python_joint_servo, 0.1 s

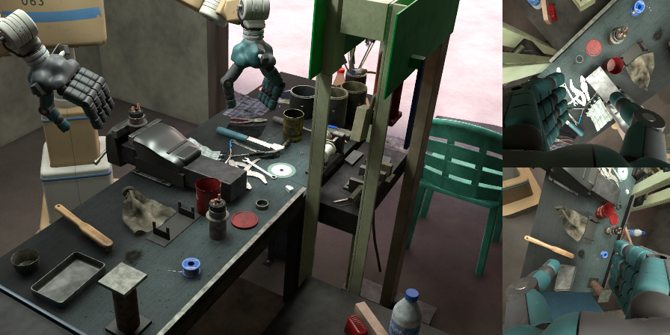R joints 65 -4 55 32 -102 -34, 650 92 385, 2 44 -90, 42 81 41, 102, tips 0 -66 181, 43 62 184, 14 62 184, -14 62 184, -43 62 184. L joints 28 59 77 -121 102 -87, 536 570 340, 13 -4 -99, 9 -99 6, 85, tips 0 61 181, 43 -51 184, 14 -51 184, -14 -51 184, -43 -51 184. Torso joints 708. Camera 2074 192 1094, -82 21 -53, 23 97 2
right.servo_j([1.128, -0.075, 0.958, 0.563, -1.775, -0.596])
right.gripper.move(0.102)
right.move_thumb(0.000, -0.066, 0.181)
right.move_index(0.043, 0.062, 0.184)
right.move_middle(0.014, 0.062, 0.184)
right.move_ring(-0.014, 0.062, 0.184)
right.move_little(-0.043, 0.062, 0.184)
left.servo_j([0.491, 1.030, 1.339, -2.110, 1.785, -1.521])
left.gripper.move(0.085)
left.move_thumb(0.000, 0.061, 0.181)
left.move_index(0.043, -0.051, 0.184)
left.move_middle(0.014, -0.051, 0.184)
left.move_ring(-0.014, -0.051, 0.184)
left.move_little(-0.043, -0.051, 0.184)
torso.move(0.708)

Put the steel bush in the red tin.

right.servo_j([1.100, -0.076, 0.993, 0.624, -1.711, -0.490])
right.gripper.move(0.097)
right.move_thumb(0.000, -0.065, 0.181)
right.move_index(0.043, 0.061, 0.184)
right.move_middle(0.014, 0.061, 0.184)
right.move_ring(-0.014, 0.061, 0.184)
right.move_little(-0.043, 0.061, 0.184)
left.servo_j([0.654, 0.918, 1.111, -2.334, 1.796, -1.640])
left.gripper.move(0.065)
left.move_thumb(0.000, 0.050, 0.181)
left.move_index(0.043, -0.040, 0.184)
left.move_middle(0.014, -0.040, 0.184)
left.move_ring(-0.014, -0.040, 0.184)
left.move_little(-0.043, -0.040, 0.184)
